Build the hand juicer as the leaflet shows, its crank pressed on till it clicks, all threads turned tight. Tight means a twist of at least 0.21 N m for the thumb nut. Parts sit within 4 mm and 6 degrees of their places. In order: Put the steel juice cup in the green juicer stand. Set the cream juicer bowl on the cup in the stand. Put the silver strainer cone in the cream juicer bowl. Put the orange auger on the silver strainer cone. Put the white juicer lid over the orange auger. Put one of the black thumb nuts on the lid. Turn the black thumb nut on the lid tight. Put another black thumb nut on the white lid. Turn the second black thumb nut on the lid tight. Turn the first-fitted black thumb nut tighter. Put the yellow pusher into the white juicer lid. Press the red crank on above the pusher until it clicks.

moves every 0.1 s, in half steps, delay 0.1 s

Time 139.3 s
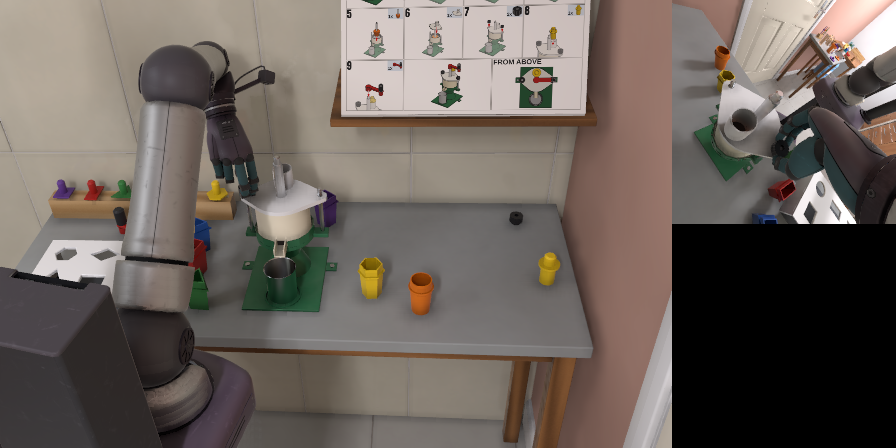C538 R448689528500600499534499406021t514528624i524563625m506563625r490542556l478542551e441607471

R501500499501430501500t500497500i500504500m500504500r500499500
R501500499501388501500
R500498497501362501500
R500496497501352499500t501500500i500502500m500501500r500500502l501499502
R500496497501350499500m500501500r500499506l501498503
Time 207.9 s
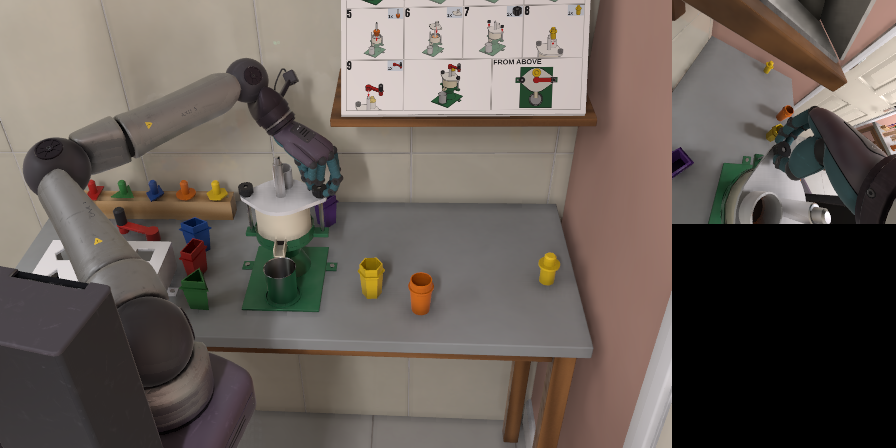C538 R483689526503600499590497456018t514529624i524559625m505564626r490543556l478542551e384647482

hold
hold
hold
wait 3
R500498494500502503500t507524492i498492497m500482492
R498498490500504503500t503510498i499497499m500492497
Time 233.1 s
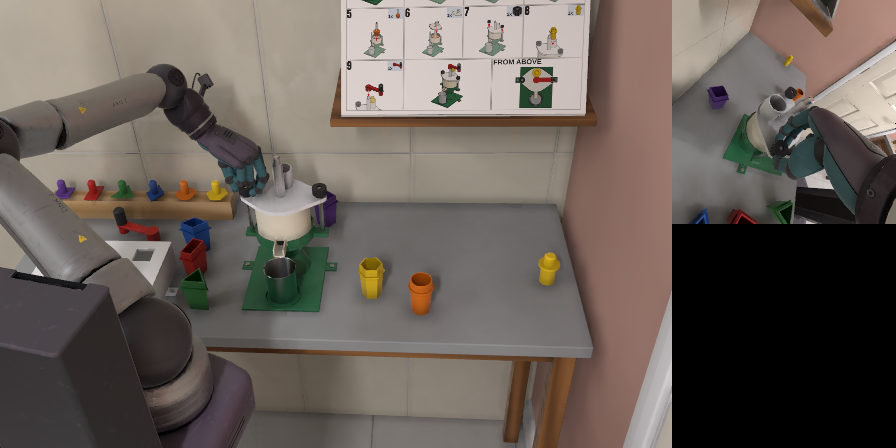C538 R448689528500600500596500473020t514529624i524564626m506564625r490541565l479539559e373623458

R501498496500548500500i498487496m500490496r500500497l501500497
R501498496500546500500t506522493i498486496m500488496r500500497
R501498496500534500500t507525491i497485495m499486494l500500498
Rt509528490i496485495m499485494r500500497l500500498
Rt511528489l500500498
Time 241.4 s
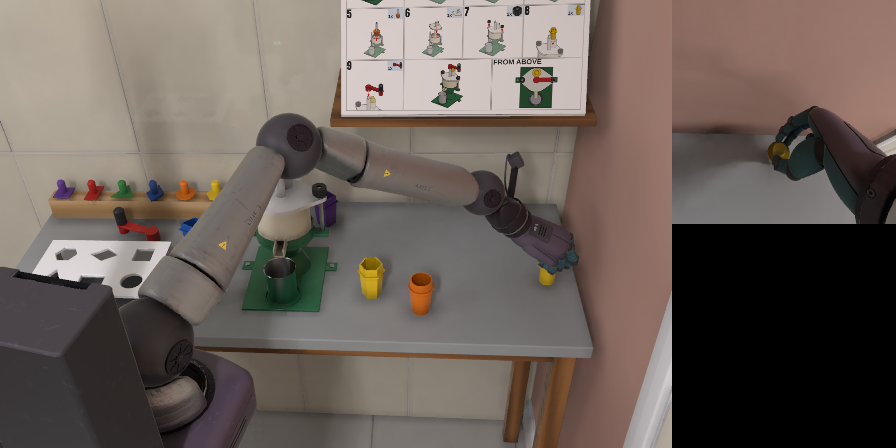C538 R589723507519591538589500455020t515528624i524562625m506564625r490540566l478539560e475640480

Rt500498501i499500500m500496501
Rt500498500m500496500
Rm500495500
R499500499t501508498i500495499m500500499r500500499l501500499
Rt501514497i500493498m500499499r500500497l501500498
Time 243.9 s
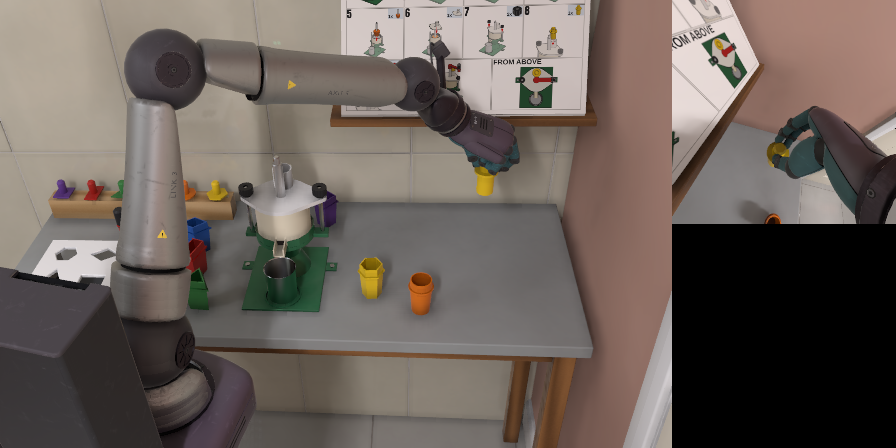C538 R550660504508592539599499483015t515530624i524560626m506559625r490543556l478542551e438592450

R367408569501476501500
R361412560500480503500
R357416556500482503500
R351424551500484500500t502512497m500497499
R348432548500484500500t502514496i498491497m500496498
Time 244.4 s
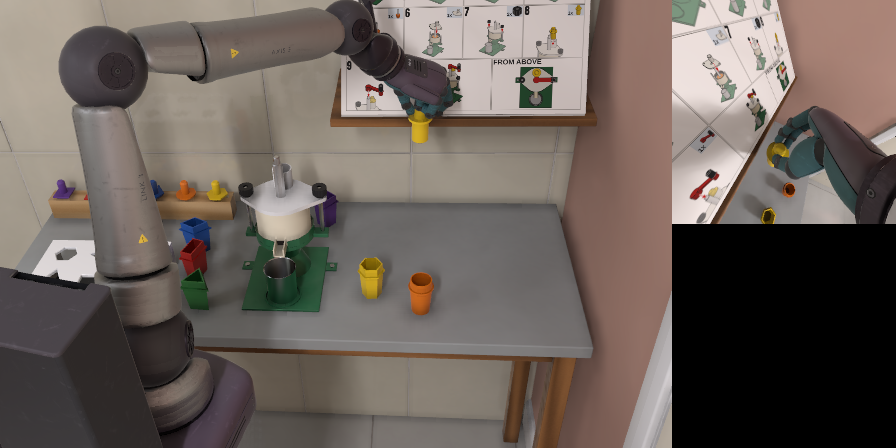C538 R523642517501592540600500498015t515529624i524559625m506559625r490543556l478542551e425587437

R344444544500484500500
R339458540501482501500
R343478539501480501500t502514496
R356502534501478501500
R374530532501474501500
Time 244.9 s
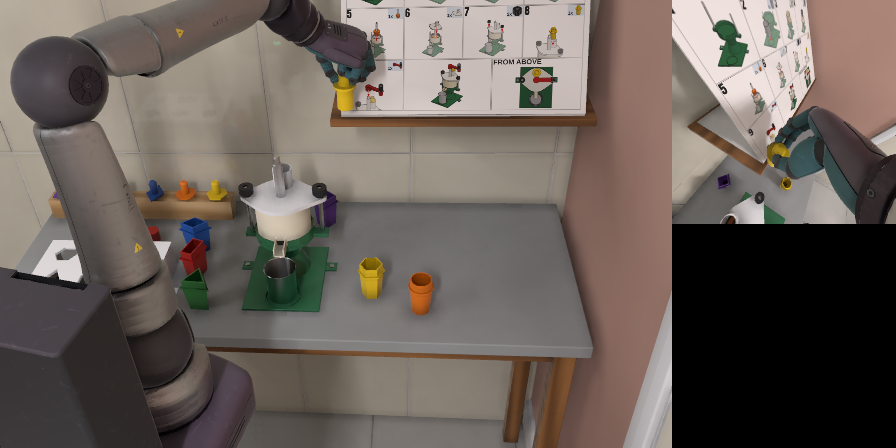C538 R494633526497592540600499508014t515530624i524559625m506559625r490543556l478542551e421584425

R391562528501470501500t502510498i499493498m500498500
R409588526501468501500
R425608523501466501500m500498499
R443614518501468501500t502510497i498492497m500497498
R461610513501472501500t502512497i498491497m500496498
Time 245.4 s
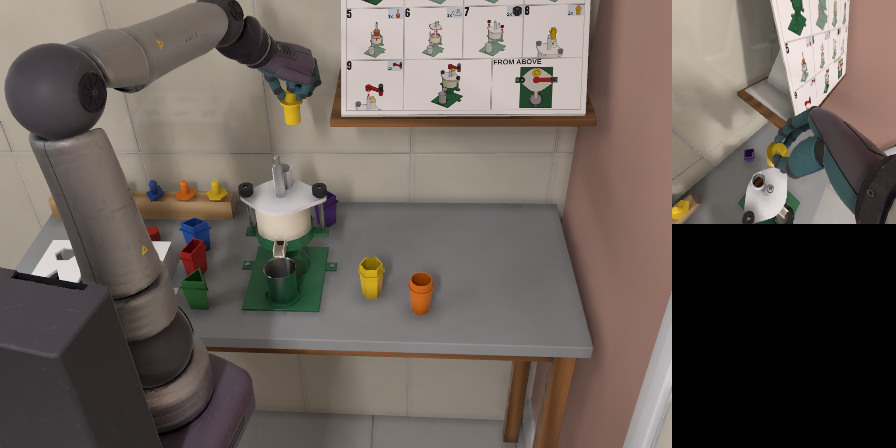C538 R472645532489591539596499528015t515530624i524560626m506560625r490543556l478542551e423583419

R476594508503480503500t502513496i498490497
R487576505501486501500t502514496
R494552500
R499530499t502509497i498492497m500497499
hold
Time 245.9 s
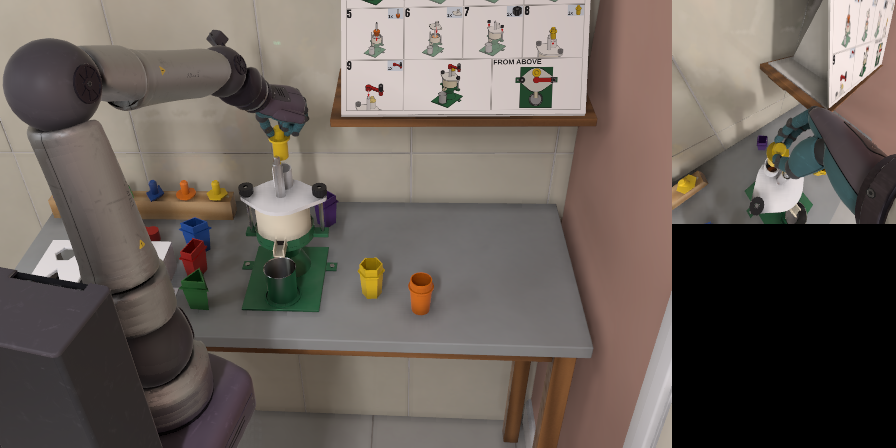C538 R466664534483591538591500541014t515530624i524559626m506559625r490543556l478542551e420584425

hold
Rt503511498m500498500
hold
hold
hold
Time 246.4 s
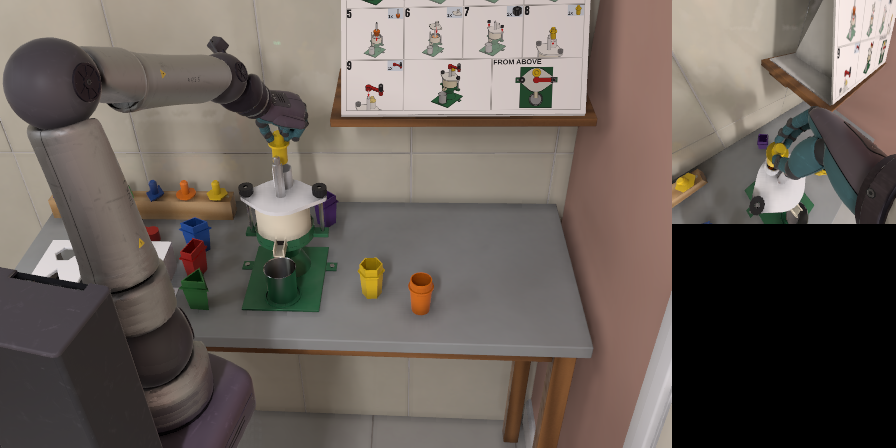C538 R466666534483591538591500542015t515529624i524559625m506559625r490543556l478542551e419585426

R503498497
hold
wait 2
R500512497494500495500
R499526499488498492500
R497538500488498492500
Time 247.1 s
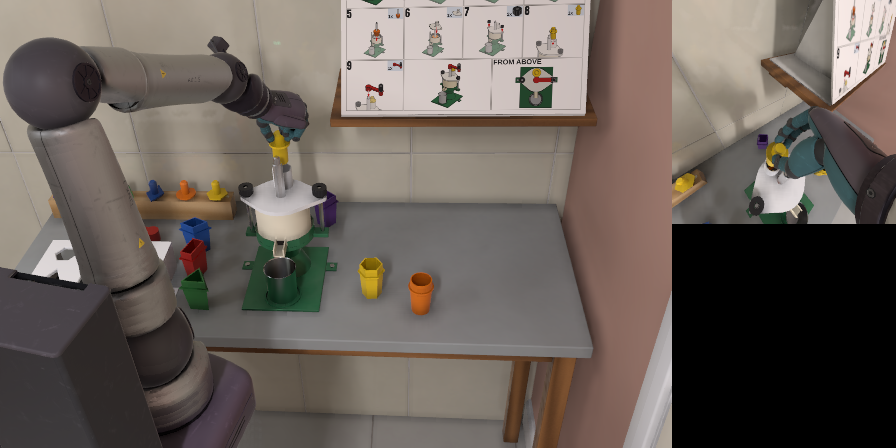C538 R466667534484592537591499542015t515529625i524559626m506559625r490543556l478542551e418585427

R499540499
R500530497497500497500
hold
hold
hold
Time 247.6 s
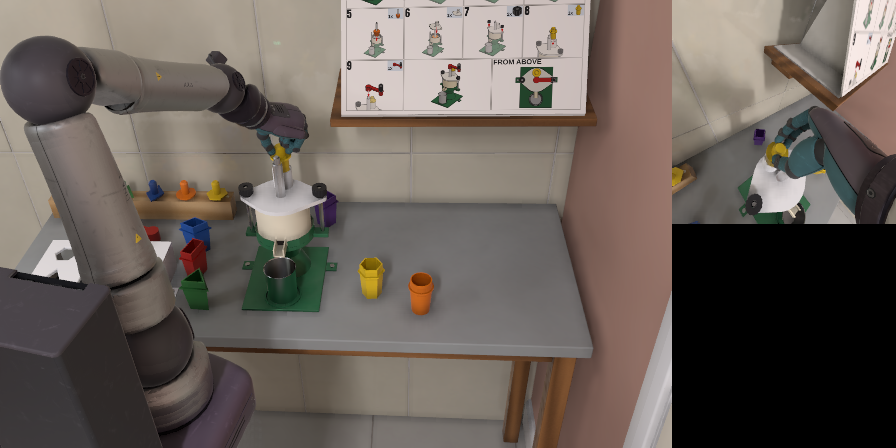C538 R466673534486594532591499542015t515529625i524559626m506559625r490543556l478542551e416586431

hold
hold
R501502499
R501506499500502500500
R501512499
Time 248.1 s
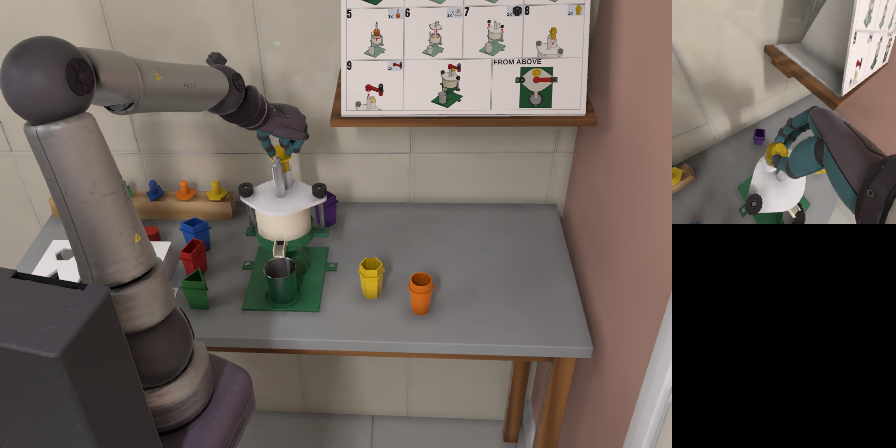C538 R466673534487594532591498542015t515529625i524559626m506559625r490543556l478542551e416586432

R501514499
R503514497
R503514497
R501514496
R500514497
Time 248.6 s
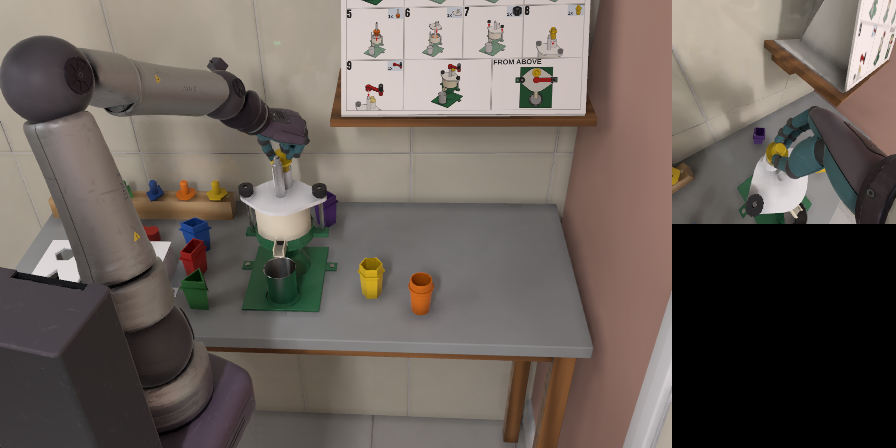C538 R466676534487594532591498541015t516529625i524559626m506559625r490543556l478542551e415587434

R500514497
R501514499
R501510499
hold
hold
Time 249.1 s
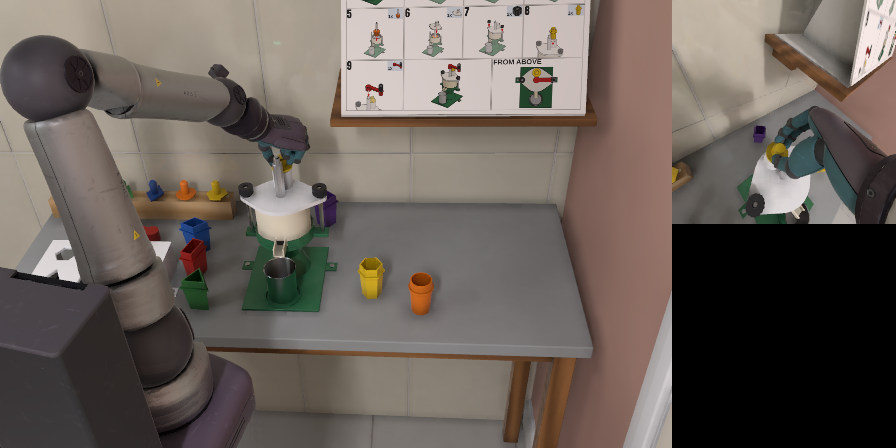C538 R466679535487594532591498541015t516529625i524559626m506559625r490543556l478542551e414588435

hold
Rt501509498i498493498m500498499
R501500496500498500500t500504499i499497499m500499499
Rt500499500i500501500m500501500
R501496496500500500500t500497500i500502500m500503500
R504478493t500496500i500504500m500505500
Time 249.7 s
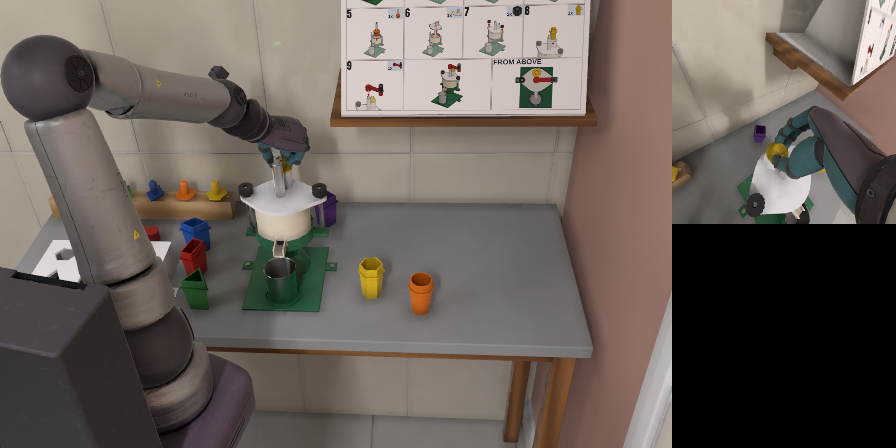C538 R466679534487594532591498542016t515528625i524560626m506560625r490543556l478542551e414588435

R505460491t500490500i500513500m500513500r500499502l500499501
R506442487t500493500i500511500m500511500r500498506l501498505
R506434484t500499500i500505500m500505500r500499505l500499504
R508434485t500495500i500508500m500508500r500499503l501498504
R506444487r501498504l501499504
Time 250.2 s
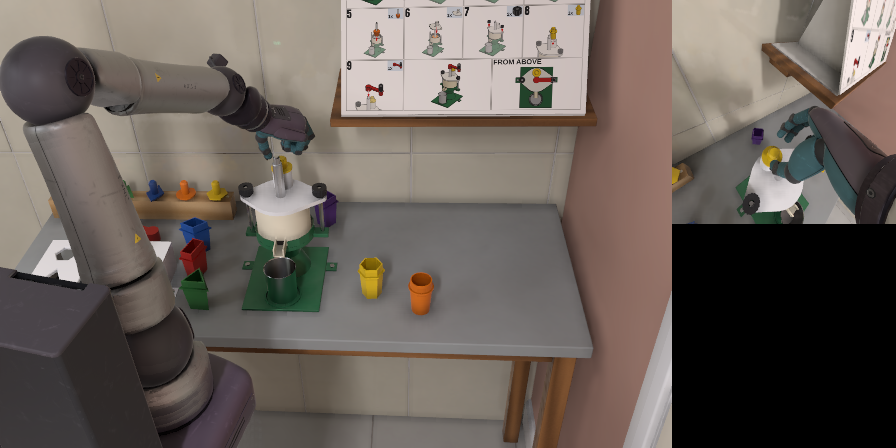C538 R467671533487594532591498542036t515521625i524572626m506572625r490541561l478540555e417585428

R505462488l501499504
Rr500499503
R501492496r500500502
Rl500500501
Rr500501501
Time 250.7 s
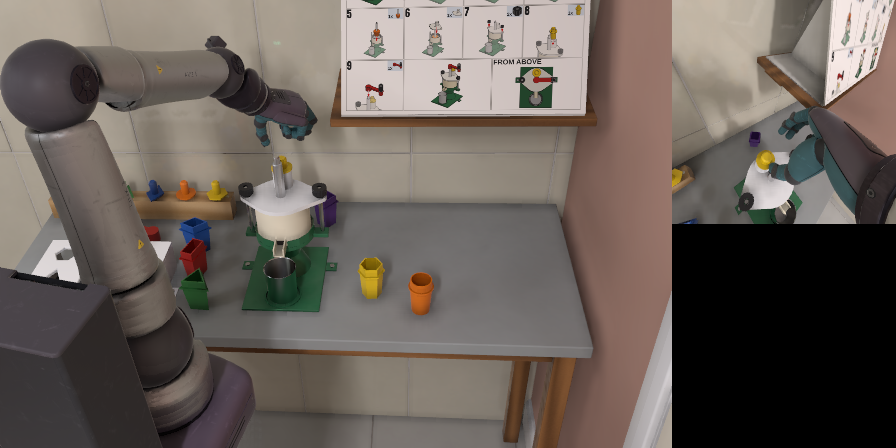C538 R467665531487594532591498542048t515515625i524579626m506579625r490539565l479539559e419584425

hold
R501496499e492498503
R501486499e492488503
R501472499e494474503
R501454496e499458499
R501440496e503448494
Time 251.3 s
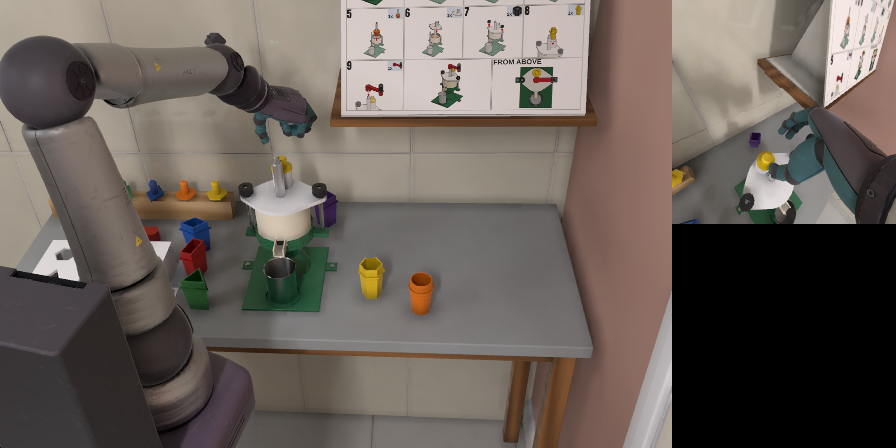C538 R467662532487594532591498542048t515515625i524579626m506579625r490540566l479539560e418581425

R501432496e504444493
R501434499e504444496
R501440499e501444499
R501444499e500444500
R503444497e500444500
